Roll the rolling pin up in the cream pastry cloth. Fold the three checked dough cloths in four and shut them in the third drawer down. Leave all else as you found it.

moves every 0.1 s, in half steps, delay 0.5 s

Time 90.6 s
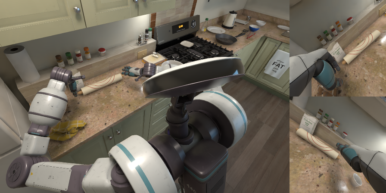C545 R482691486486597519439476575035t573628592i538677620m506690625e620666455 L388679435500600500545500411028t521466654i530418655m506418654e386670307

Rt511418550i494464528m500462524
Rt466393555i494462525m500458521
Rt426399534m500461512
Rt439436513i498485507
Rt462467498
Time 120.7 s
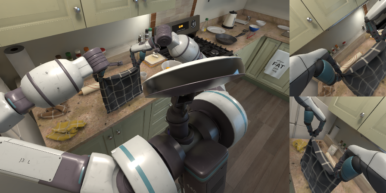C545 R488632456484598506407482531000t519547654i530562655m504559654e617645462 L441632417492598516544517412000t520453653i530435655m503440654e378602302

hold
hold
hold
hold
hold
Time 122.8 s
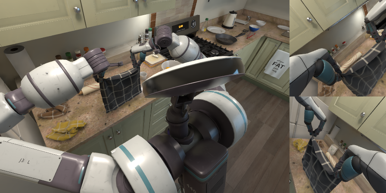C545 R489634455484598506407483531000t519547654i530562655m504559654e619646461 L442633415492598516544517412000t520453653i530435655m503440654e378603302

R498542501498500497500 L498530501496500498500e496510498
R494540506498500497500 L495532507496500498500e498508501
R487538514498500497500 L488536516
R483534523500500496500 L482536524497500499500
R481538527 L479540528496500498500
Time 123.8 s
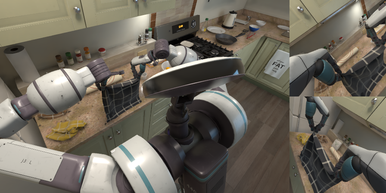C545 R489654454490599504406489532000t519547654i530562655m504559654e622653458 L442648415495599510544511411000t520453653i530435655m503440654e377609303

R476530530499500498500 L476530527499500498500
R475528528499500498500 L477528529499500498500
R476530527500500496500 L476530530497498499500
R477530529 L476530530497500499500
R477528529501500497500e481506504 L476530527497500499500
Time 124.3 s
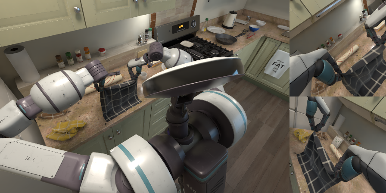C545 R484662461492600503405492532000t519547654i530562655m504559654e618657459 L437655422496600507544508411000t520453653i530435655m503440654e377613305

R478530526499500498500 L476530527499500498500
R478528526499500498500 L479528528499500498500
R476530527499500498500 L478530526
R476530527501500497500 L476528527499500498500
R476530527501500497500 L476528527499500498500e502508512
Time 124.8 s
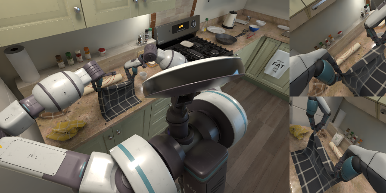C545 R477670469495600502405495532000t519547654i530562655m504559654e611661460 L430664430498600504545505411000t520453653i530436655m503440654e377617309

R478530526501500497500 L476530527497500499500e504506519
R478528526 L478530526e503510514
R480526525499500498500 L480528525499500498500
R481522522499500498500 L481522522499498498500
R486524515 L485520518
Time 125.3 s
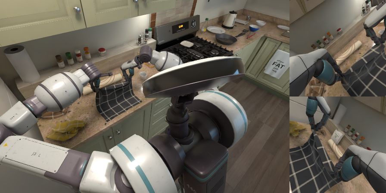C545 R472678476498600501405497532000t519547654i530562655m504559654e605663460 L425672437499600502545502411000t520453653i530436655m503440654e378621312

R488514511 L491514512500500500500
R495506507502500499500 L497506506
hold
hold
L499500498
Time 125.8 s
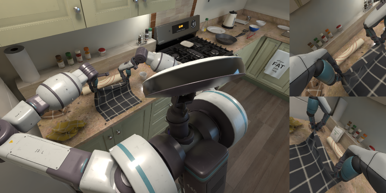C545 R466685482500600500405500532000t519547654i530562655m504559654e599666461 L419679443500600500545500411000t520453653i530436655m503440654e379624316

hold
hold
hold
hold
R504502495 L504502495
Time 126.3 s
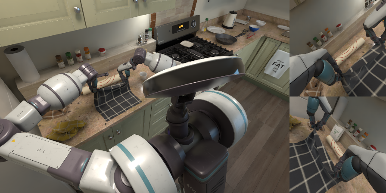C545 R465686483500600501405500531000t519547654i530562655m504559654e598666461 L418680444500600500545500411000t520453653i530436655m503440654e379624316

R508504493 L509504492
R512508489500498500500 L515510487
R515512487 L518512483
R520516482 L522516478
R521516481500498500500 L523516476e498500492
R521516481 L525518475
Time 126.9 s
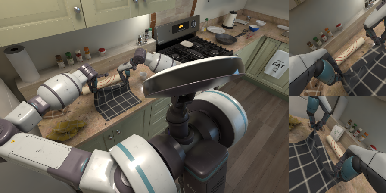C545 R466687483500600501405500532000t519547654i530562655m504559654e599666460 L419681443500600500545500411000t520453653i530436655m503440654e378625316

R519516480 L523520476
R520514482500498500500 L524520477
R520516482498496501500 L523520476
R520518482497496499500 L523522476
R517518481499496498500 L523522476
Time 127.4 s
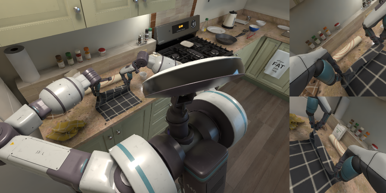C545 R471691478500600501405500530000t519547654i530562655m504559654e605668459 L425685438500600500545500411000t520453653i530436655m503440654e378626314

R517516481e522496494 L524522477
R518516483500496500500 L522522478
R518516483 L524524477
R518518483500496500500 L521526477e501508497
R516516484 L521524477e501506497
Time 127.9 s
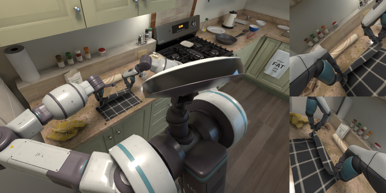C545 R476695473500600500404500527000t519547654i530562655m504559654e611669457 L431690431500600500545500411000t520453653i530436655m503440654e377630311

R516516484500496500500 L520524479e501508497
R516520484 L519526480
R516520484499496498500 L517528481
R515522482 L517532481
R513522483498498501500 L518530483
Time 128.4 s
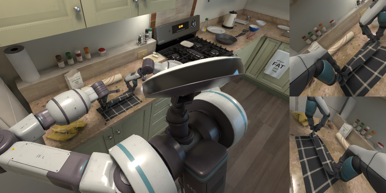C545 R480699469500600501403500525000t519547654i530562655m504559654e617669455 L436696426500600500545500411000t520453653i530436655m503440654e377632310

R514524485498498501500 L516532484
R515524487 L514532485
R513522486500498500500 L513530486
R511522487500496500500 L511528487e501510502
R510518490 L508524491
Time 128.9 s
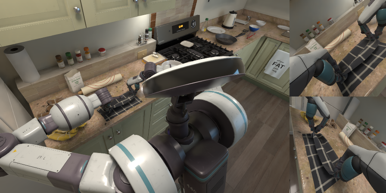C545 R484704465500600501402500522000t519547654i530562655m504559654e623669452 L441703421500600500545500411000t520453653i530436655m503440654e378637309

R508514493 L506516494
L503508498
hold
hold
hold
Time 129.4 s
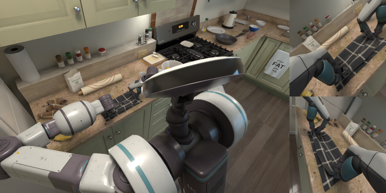C545 R488710461500600500402500520000t519547654i530562655m504559654e627671450 L445711417500600500545500411000t520453653i530436655m503440654e378641309

L498500501
L495498503
L493498504
L492498507
R498502501 L491500508
L490498510
L491498508
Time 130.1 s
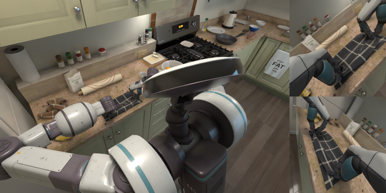C545 R488711461500600500402500520000t519547654i530562655m504559654e627671450 L445712417500600500545500411000t520453653i530436655m503440654e378641309

L492498507
R501500502 L494500506
L496500505
hold
L498500501
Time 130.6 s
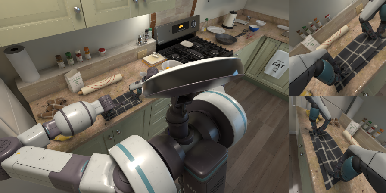C545 R488711461500600500402500520000t519547654i530562655m504559654e627671450 L443712419500600500545500411000t520453653i530436655m503440654e378641309

hold
hold
Rt506538483m503490494 Li498524489
Rt505525489i499488494m502498496 Lt504477490i499513494m503503496
Rt503500497i500509500m502515500 Lt502501498i499492499m502485500
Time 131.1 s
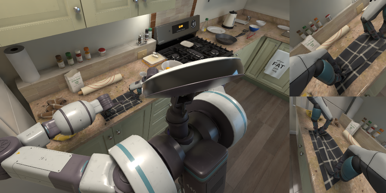C545 R488711461500600500402500520000t519547654i530562655m504559654e627671450 L441712420500600500545500411000t520453653i530436655m503440654e378641309

Rt502482500i500524500m501526501 Lt501518500i499478500m501474501
Rt502477500i500524500m501520500 Lt501522500i499478500m501479500
Ri500521499m501518500 Lt500521501i500480500m501483500
Rt500491500i500508500m501508500 Lt500508500i500492500m501493500
Rt500499500 Li500498500
hold
Ri500499500
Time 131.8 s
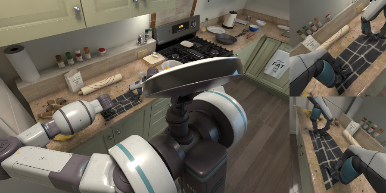C545 R488711461500600500402500520016t521541653i530576655m505578654e627671450 L441712420500600500545500411017t521460653i530423654m505422655e378641309

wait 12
R500492500 L502490499
R500480500 L501480497
R502468499 L501470497
R503462498500502500500 L498466497e499478498
R505458502500508500500 L495460496498498501500e496472498
R508458507500516500500 L492458493500496500500e497472495
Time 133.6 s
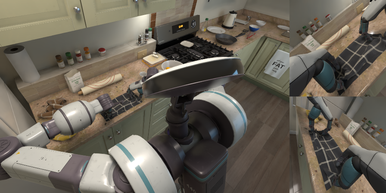C545 R488711461500600500402500520041t521527653i530589655m506589654e627671450 L441711420500600500545500411042t521473653i530411655m506411655e378641309

R513462511500522500500 L487460493500494500500
R518462515500526500500 L480460493500494500500
R522462519500526500500 L472460491500494500500
R527466524499526498500 L465466487500494500500
R528472525501524497500 L464468488500496500500
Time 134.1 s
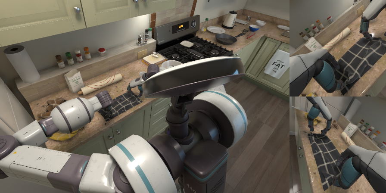C545 R489702462500600500403500523041t521527653i530589655m506589654e627667451 L441703419500600500546500411042t521473653i530411655m506411655e377635308

R526476526502522499500e518476499 L465474490498496501500
R522484522500516500500 L468482493498496501500
R517488518500512500500 L476488495
R509496508 L487494498500498500500
R502498503
